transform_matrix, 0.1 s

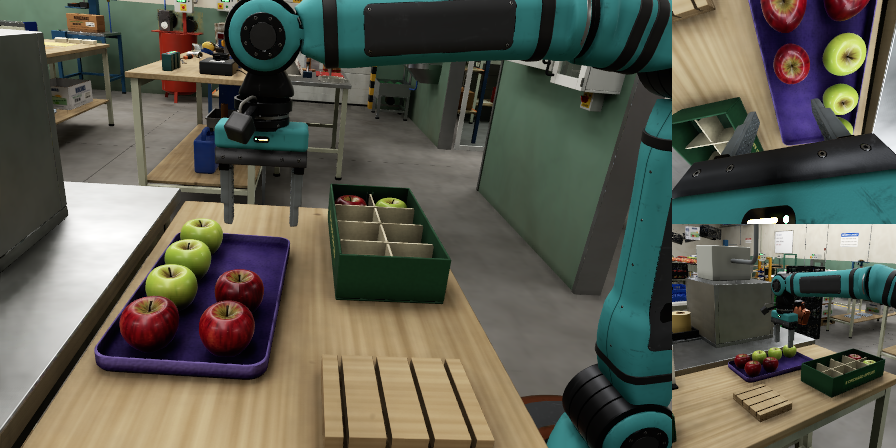R 676 64 988, 0 -1 -100, 100 7 -1, 73. Camera 591 675 1238, -2 -92 -39, -100 -1 8
matrix: -0.073 0.997 -0.005 0.676 0.997 0.073 -0.007 0.064 -0.007 -0.005 -1.000 0.988; gripper: 0.073

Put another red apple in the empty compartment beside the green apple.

matrix: -0.167 0.986 -0.001 0.693 0.986 0.167 0.001 0.104 0.001 -0.001 -1.000 0.975
